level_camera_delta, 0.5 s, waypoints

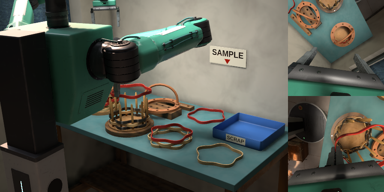R -141 554 1671, 1 100 0, 30 0 95, 2. L -201 303 2012, 0 100 0, -100 0 0, 110. Base. Camera 746, -1 32 95, 100 4 0

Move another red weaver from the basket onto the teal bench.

R604515418500531500498 L501499499500500500500 B500500500
